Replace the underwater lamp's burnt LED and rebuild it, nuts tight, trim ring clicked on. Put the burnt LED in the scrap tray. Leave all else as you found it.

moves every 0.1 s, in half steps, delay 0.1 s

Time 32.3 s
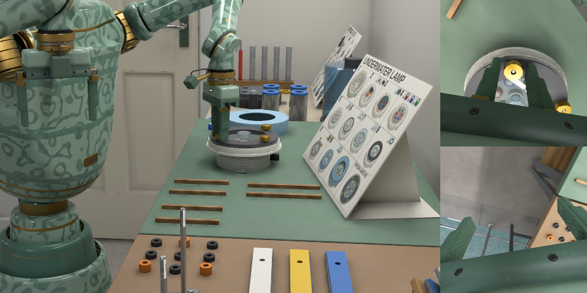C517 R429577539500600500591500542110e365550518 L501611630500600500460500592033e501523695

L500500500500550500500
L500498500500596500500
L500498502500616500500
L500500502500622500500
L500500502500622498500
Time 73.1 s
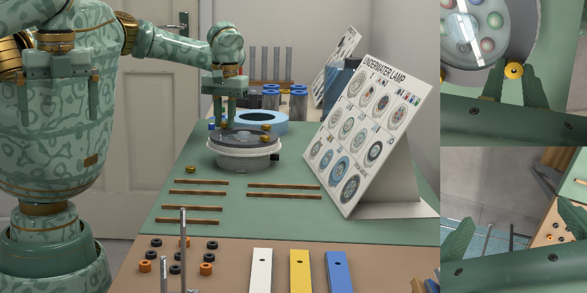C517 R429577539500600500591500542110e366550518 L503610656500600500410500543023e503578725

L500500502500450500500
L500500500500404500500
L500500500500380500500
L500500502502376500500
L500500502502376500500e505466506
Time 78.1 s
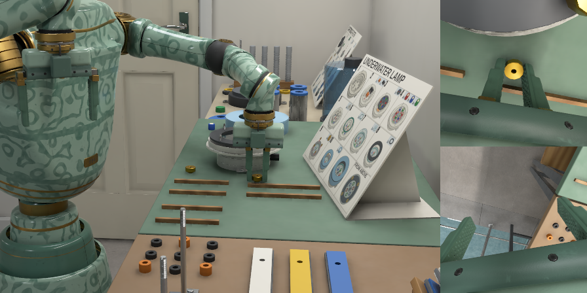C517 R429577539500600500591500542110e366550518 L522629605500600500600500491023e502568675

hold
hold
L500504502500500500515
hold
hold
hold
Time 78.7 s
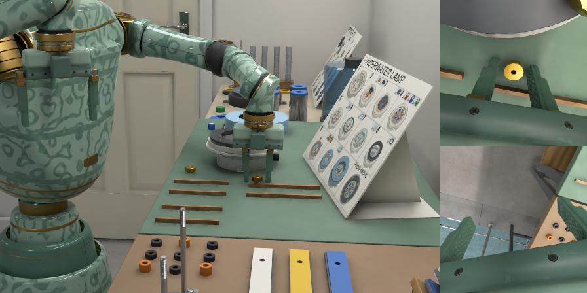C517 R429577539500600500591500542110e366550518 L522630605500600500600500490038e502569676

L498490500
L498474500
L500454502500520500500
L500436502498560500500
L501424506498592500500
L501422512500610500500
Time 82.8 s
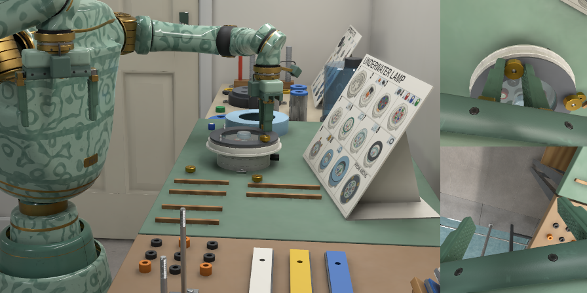C517 R429577539500600500591500542110e366550518 L529611653500600500546500411024e507562722

L502498502502376500500
L500498504502376500500
L500498504502378500500
L500498504500378502500
L498498504500378502500
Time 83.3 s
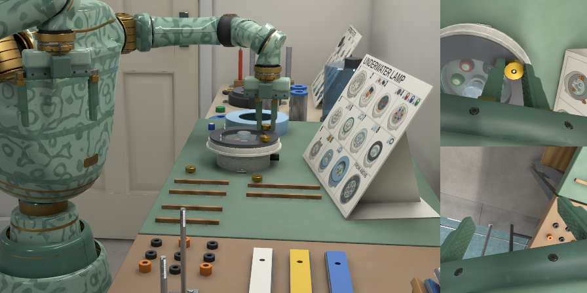C517 R429577539500600500591500542110e366550518 L530611653500600499600500503024e507555723

L498498504500376502500
L496498502502378502500
L496498502500378502500
L496498502500378502500
L494498503500378502500
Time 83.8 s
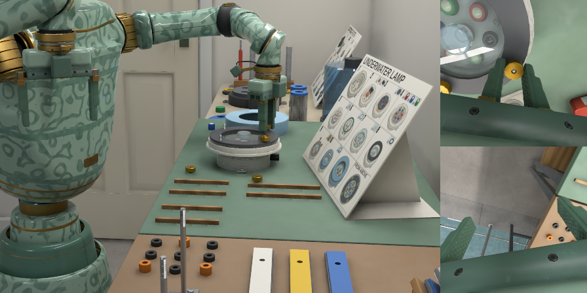C517 R429577539500600500591500542110e366550518 L530611653501600500541500591024e507547722

L494498501500378502500
L494498501498376502500
L494498499498376502500
L494498499498378502500
L494498497498404502510
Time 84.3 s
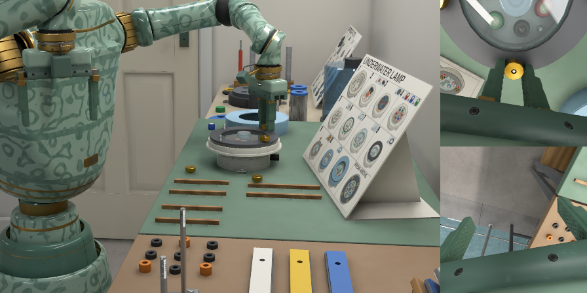C517 R429577539500600500591500542110e366550518 L530611654501600500435500576024e506539720

L496498496498452502500
L498496498
L498498502500500500500
L498498502500526500500
L500500500500574500500
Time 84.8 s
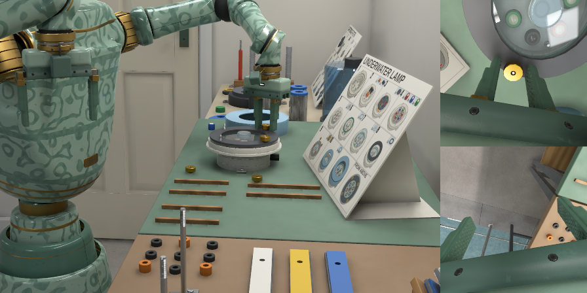C517 R429577539500600500591500542110e366550518 L529611653500600500425500566034e505538720

L500500500500610500500
L500500502500622500500
L498498502500622498500
L498498500500622498500
L500500500500622500500
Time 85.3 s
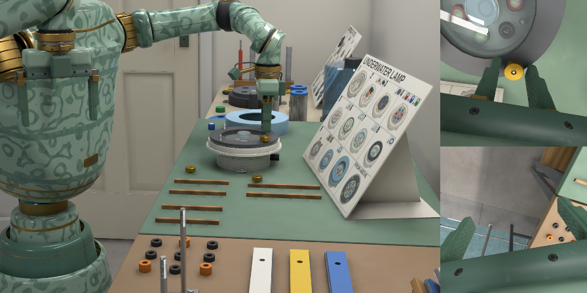C517 R429577539500600500591500542110e366550518 L529611653500600500522500598034e507546722

L500500502500622500500
L500500502500622500500
L500498500500622498500
L500498500500622498500
L498500500500622498500
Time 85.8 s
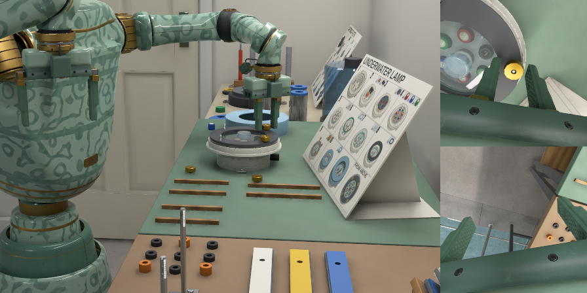C517 R429577539500600500591500542110e366550518 L530611653500600500597500524034e507554723

L498500502500624500500
L500500502500622500500
L500500500500622500500
L498500500500624498500
L498498500500622498500
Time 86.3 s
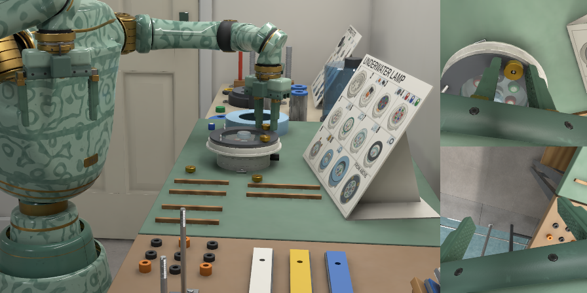C517 R429577539500600500591500542110e366550518 L530611653500600500563500422034e507562722

L500498502500622498500
L500500500500622500500
L500500500500622500500
L498498500500622498500
L498498502500622498500
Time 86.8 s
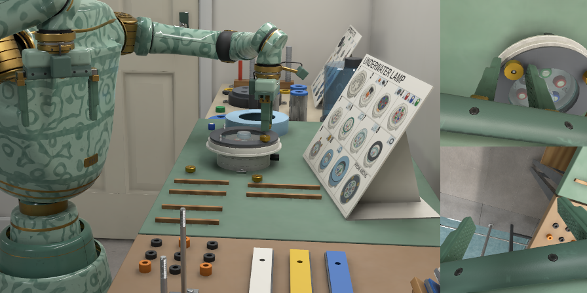C517 R429577539500600500591500542110e366550518 L530611653500600500457500410034e507569721

L500500502500620500500
L500500500500622500500
L500500500500594500478
L498500500500548500500
hold
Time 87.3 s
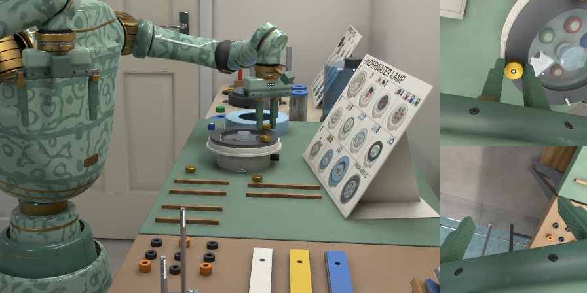C517 R429577539500600500591500542110e366550518 L529611653499600500403499475024e506575719

hold
L500500502500474498500
L500500502500426500500e503486506
L500498502502390500500
L500498500502378500500
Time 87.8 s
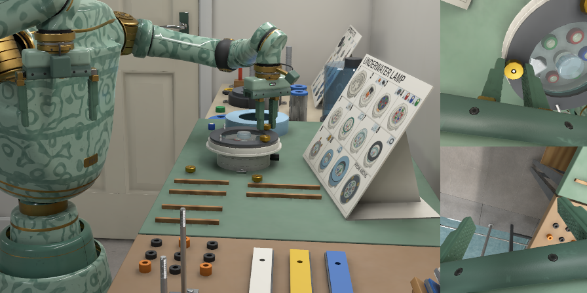C517 R429577539500600500591500542110e366550518 L529611653500600500424500435024e506572720

L500498500500376500500
L500498502500376500500
L500498502500378500500
L500498502500378500500
L500498502500376500500
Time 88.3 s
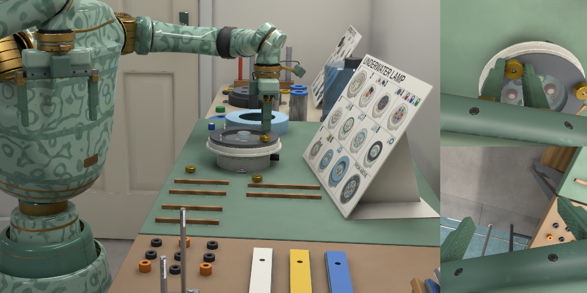C517 R429577539500600500591500542110e366550518 L529611653500600500525500403024e507563722

L500498502500376502500
L500498502500378502500
L500498502500378502500
L500498502502378502500
L498498502502378502500
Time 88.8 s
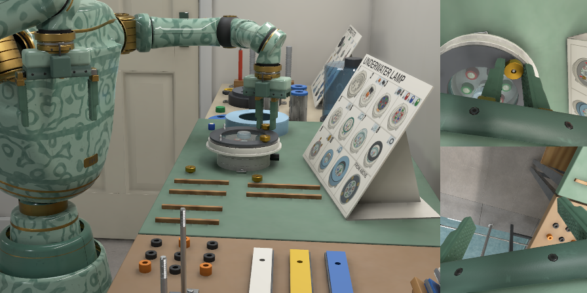C517 R429577539500600500591500542110e366550518 L530611653500600500598500481024e507556723

L498498500500376502500
L498498500500378502500
L498498500500378502500
L498498500500378502500
L498498500500376502500
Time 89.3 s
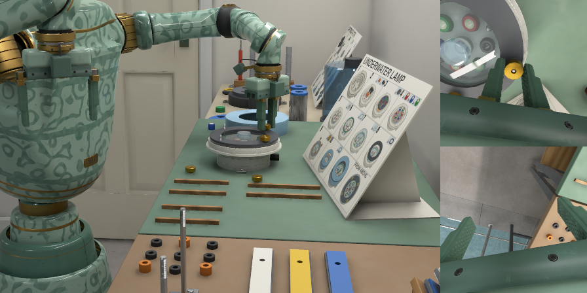C517 R429577539500600500591500542110e366550518 L530611653500600500560500580024e507548722

L496498500500376502500
L496498500500378502500
L496498498500378502500
L496498498500378502500
L496498498500378500500
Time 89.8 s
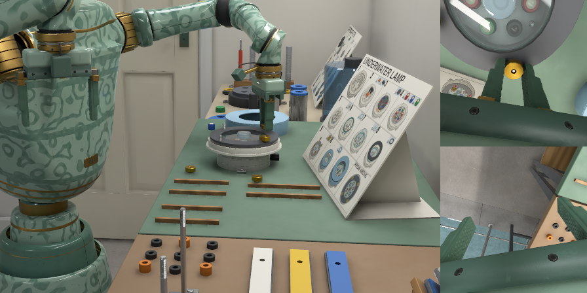C517 R429577539500600500591500542110e366550518 L530611653500600500454500589024e506540720

L496498498500404500500
L496498498500452500500
hold
hold
L496498496500500500510
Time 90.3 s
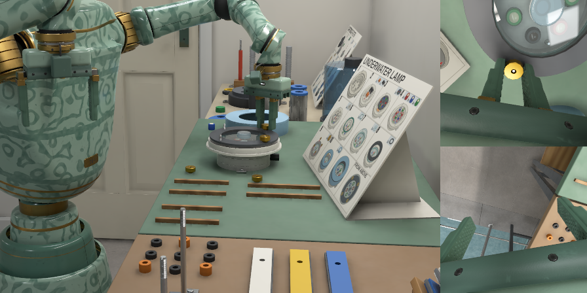C517 R429577539500600500591500542110e366550518 L530611653501600500420500560024e505537719

L496498496498500500509
L498498498500502500500
hold
L500500502500510500500
L500500500500550500500
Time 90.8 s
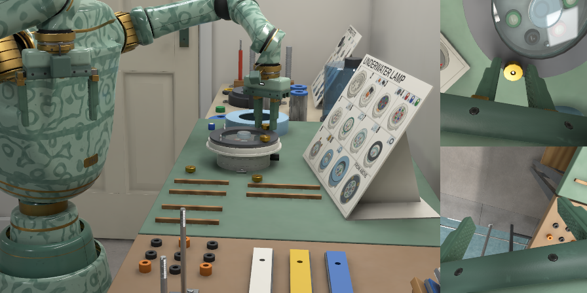C517 R429577539500600500591500542110e366550518 L530611653500600500422500562033e505537719

L500498500500594500500
L500500502500618500500
L500500502500622500500
L498500502500622500500
L500500502500622500500
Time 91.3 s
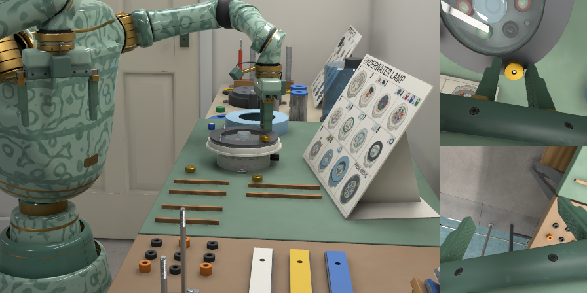C517 R429577539500600500591500542110e366550518 L530611653500600500510500599033e507545721

L500500502500622500500
L500500502500622500500
L498498500498624498500
L498498500498624498500
L500500502500622500500
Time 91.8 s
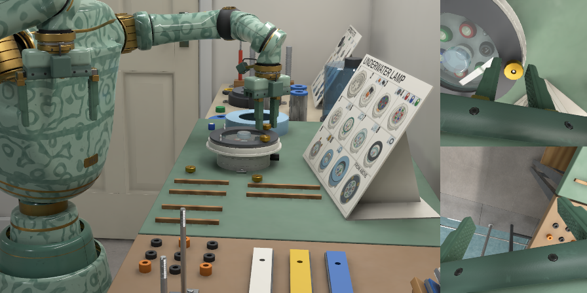C517 R429577539500600500591500542110e366550518 L529610653500600499594500533033e507553723

L500500502502622500500
L500500500500620498500
L500500500500622498500
L498500500500622500500
L498500500500622500500
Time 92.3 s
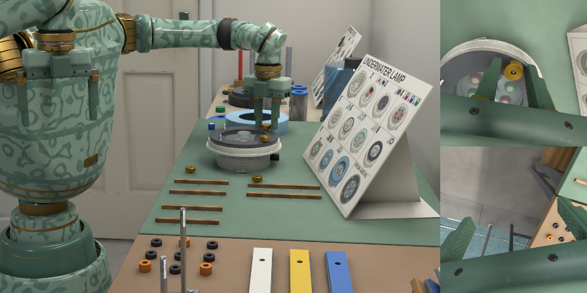C517 R429577539500600500591500542110e366550518 L530611653500600500571500430033e507560722

L500500500500622500500
L500500502500624498500
L500500502500624498500
L498500502500622500500
L498500500500622500500
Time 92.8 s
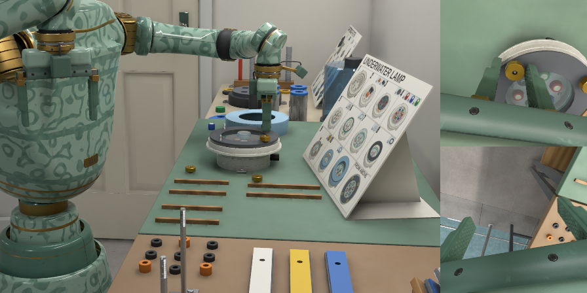C517 R429577539500600500591500542110e366550518 L530611653500600500478500402033e507566722

L500500500500620500500
L500498500500622500500
L500498500500616500479
L500500502500574498500
hold
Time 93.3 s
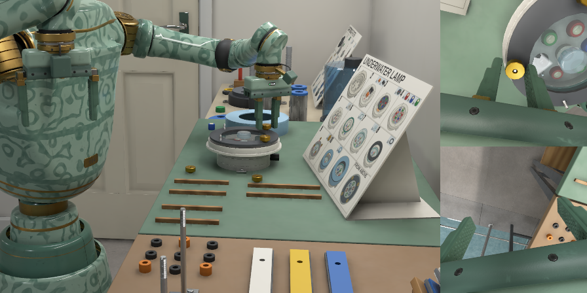C517 R429577539500600500591500542110e366550518 L529611653500600500403500474024e506574719

L502500502500502500500
L502500502500490500500e500504498
L502500502500450500500e500494502
L500500502500404500500
L500500502500380500500
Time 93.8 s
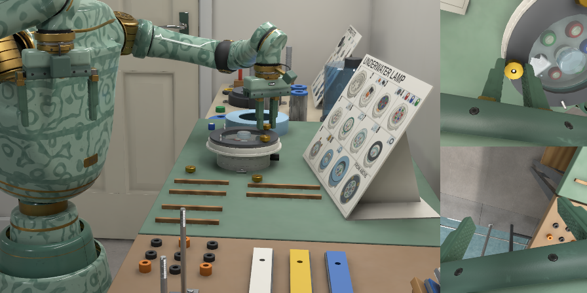C517 R429577539500600500591500542110e366550518 L529611653500600500416500445023e506573720

L502500504500374500500
L502500504500372500500
L502500504502372502500
L502500504500374502500
L502500504500374500500
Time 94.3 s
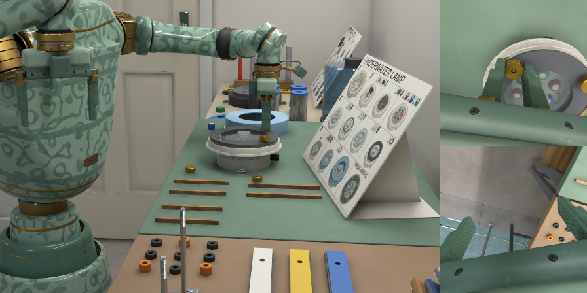C517 R429577539500600500591500542110e366550518 L529611653499600499513500401023e507564722

L502500504502374500500
L502500504502376500500
L500500504502374500500
L500500504502374502500
L500500504500372502500
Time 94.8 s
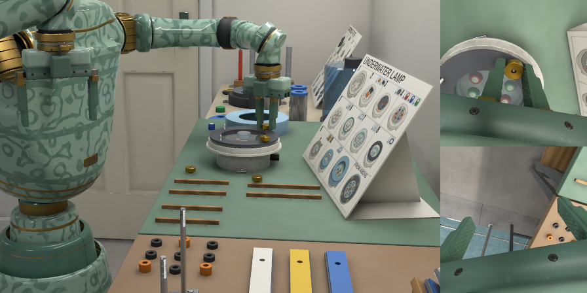C517 R429577539500600500591500542110e366550518 L530611653500600500595500469023e507556723

L500500504500374502500
L500500504502374502500
L500500502502374502500
L498500502500376502500
L498500502500374500500
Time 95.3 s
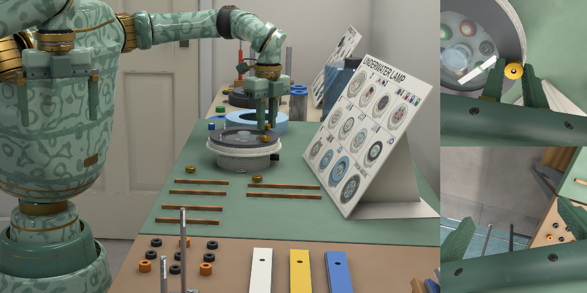C517 R429577539500600500591500542110e366550518 L530611653500600500577500564023e507550722

L498500502500374502500
L498500502500376502500
L498500502500376502500
L498500500500378500500
L498500500500378500500
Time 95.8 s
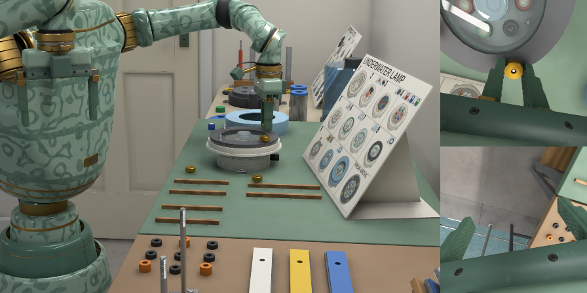C517 R429577539500600500591500542110e366550518 L530611653500600500475500597023e506543721

L498500500500386502510
L498500500500426502500
L500498500500480500500
L500498500500544498500
L500498502500596498500
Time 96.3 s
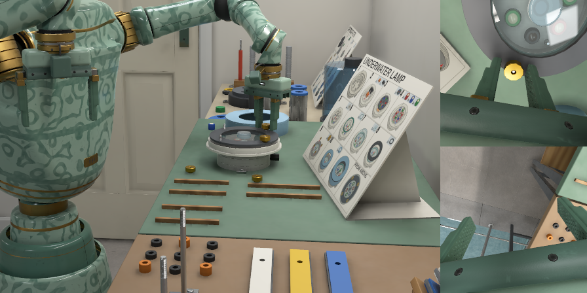C517 R429577539500600500591500542110e366550518 L530611653500600500424500565033e505537720

L500498502500618500500
L498500502500622500500
L498500500500624500500
L500500500500622498500
L500500502500622498500
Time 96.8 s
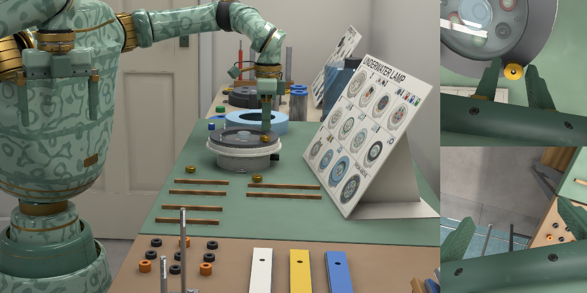C517 R429577539500600500591500542110e366550518 L530610653500600500532500595033e507546722

L500500502500624500500
L500500500500624500500
L500500500500622500500
L498500500500622500500
L498498502500622498500
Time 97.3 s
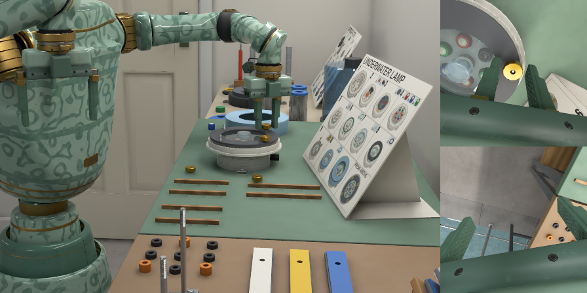C517 R429577539500600500591500542110e366550518 L530611653499600500599501512033e507554723

L500498502500622498500
L500500500500622500500
L498500500500622500500
L498500500500622500500
L500500500500624498500
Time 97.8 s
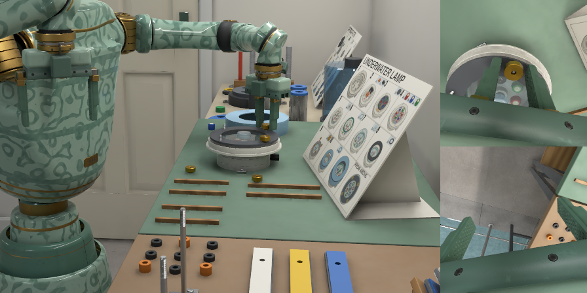C517 R429577539500600500591500542110e366550518 L530610653500600500554500416033e507562722

L500500500500622498500
L500500502500622500500
L498500502500622500500
L498500500500622500500
L500498500500622498500
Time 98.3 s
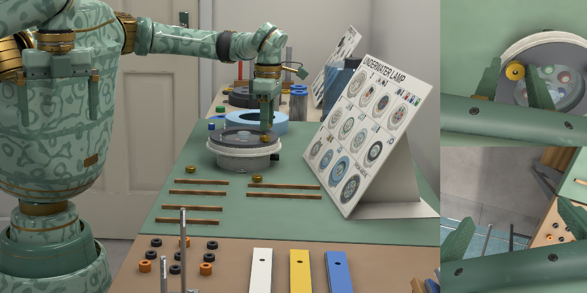C517 R429577539500600500591500542110e366550518 L530611653500600500448500415033e506569721

L500498500500622500500
L500500500500614500479
L500500500500572500500
L498500502500528500500
hold
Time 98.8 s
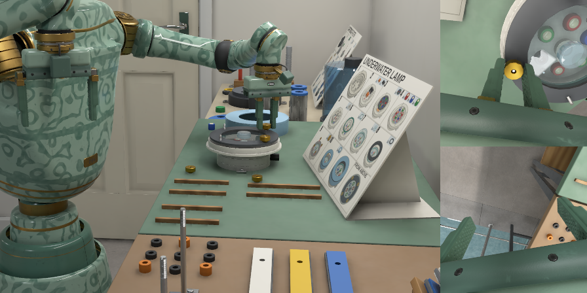C517 R429577539500600500591500542110e366550518 L529610653500600500403500476024e506575719

hold
hold
L502500502500448500500e500492504
L500500502500398500500
L500500502500376500500
L500500504500376500500
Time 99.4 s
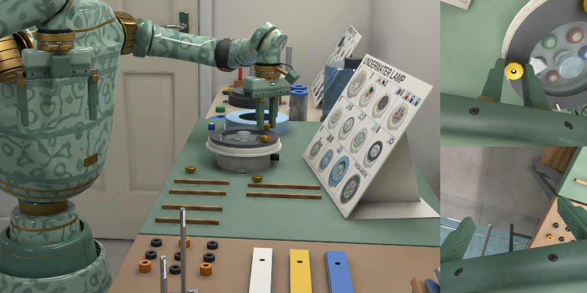C517 R429577539500600500591500542110e366550518 L529610653500600500423500436024e506571720

L500500504500374500500
L500500504500372500500
L500500502500374500500
L500500502500376502500
L500500502500374502500
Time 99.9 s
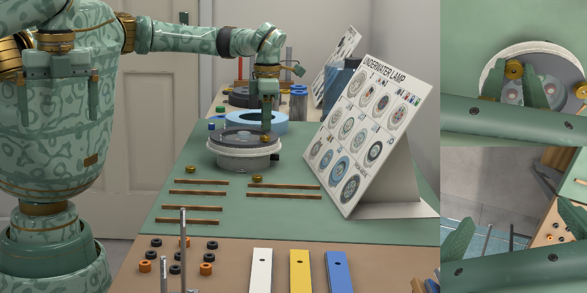C517 R429577539500600500591500542110e366550518 L529610653500600500524500403024e507562722

L500500504500374502500
L500500504502374502500
L500500502502376502500
L500500502502376502500
L500498502500374502500
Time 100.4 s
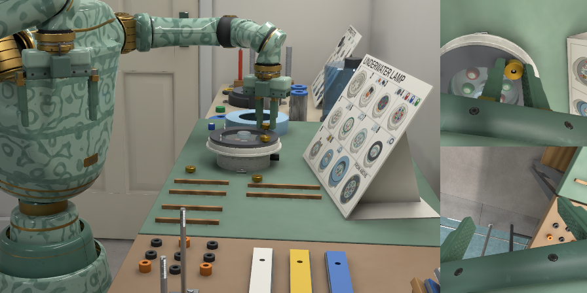C517 R429577539500600500591500542110e366550518 L530610653500600500598500479024e507555723

L498498502500374502500
L498498502500376502500
L498498502500376502500
L498498502500376502500
L498498500500378502500
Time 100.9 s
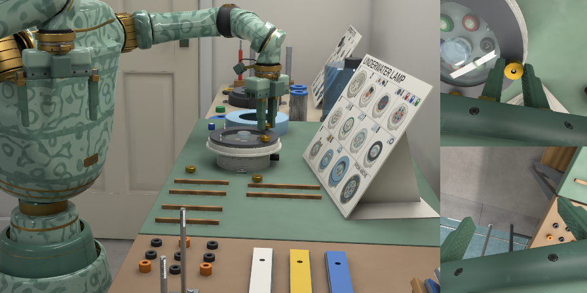C517 R429577539500600500591500542110e366550518 L530610653501600500560500580024e507547722

L498498500500378502500
L498498500500376502500
L498498500500376502500
L496498500500378500500
L496498498500388500510
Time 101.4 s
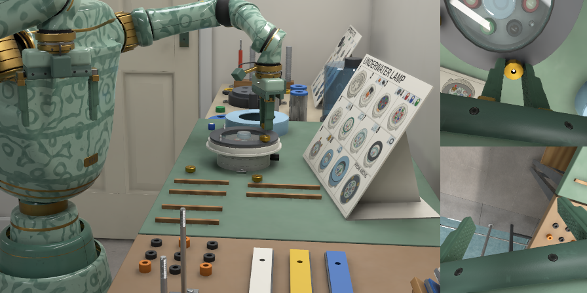C517 R429577539500600500591500542110e366550518 L530610653500600500463500593024e506541721

L498498498500428502509
L498498500500472500500
hold
L500500500500508500500
L500500500500550500500
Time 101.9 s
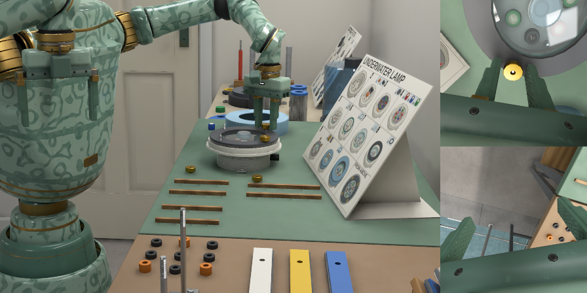C517 R429577539500600500591500542110e366550518 L530610653500600500421500561033e505537719

L498500500498596500500
L500500502498618500500
L500498502500622498500
L500498502500622498500
L498500502500622498500
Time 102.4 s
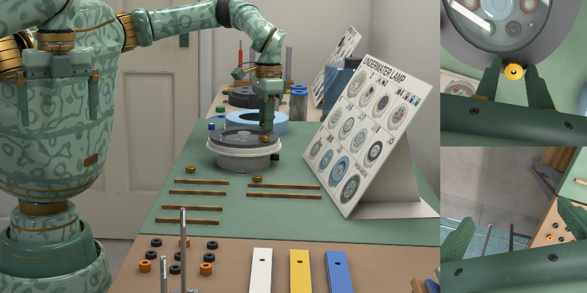C517 R429577539500600500591500542110e366550518 L530610653500600500499500600033e506545722

L500500502500624500500
L500500500500624500500
L500500500500622500500
L498500500500620498500
L498500502500622498500
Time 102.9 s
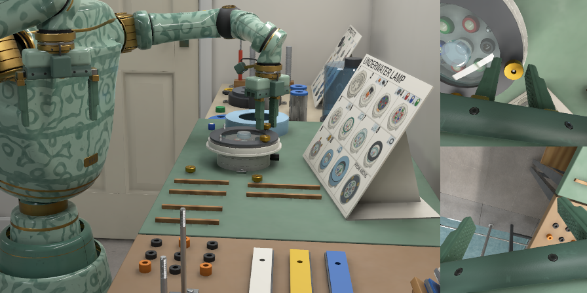C517 R429577539500600500591500542110e366550518 L530610653499600500590501545033e507553723

L500500502500624498500
L500500500500624500500
L500500500500622500500
L498498500500622498500
L498498500500622498500
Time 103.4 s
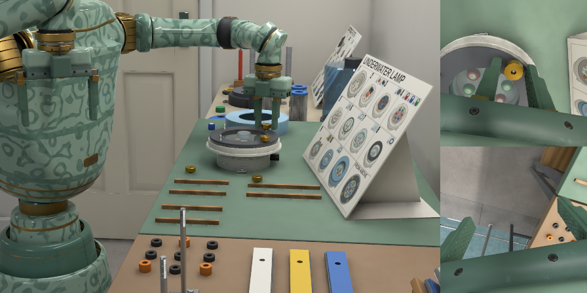C517 R429577539500600500591500542110e366550518 L530610653499600500579500438033e507560723

L498500500500622500500
L500500500500622500500
L500500502500622498500
L500500502500624498500
L500500502500622500500
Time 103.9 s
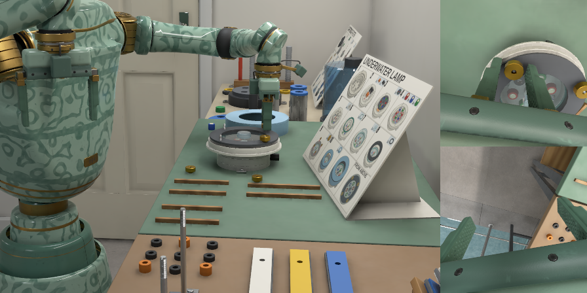C517 R429577539500600500591500542110e366550518 L530610653500600500479500402033e507568721

L500500500500622500500
L498500500500622500500
L498500500500624498500
L500500500500622498500e494538487
L500500500500614500479
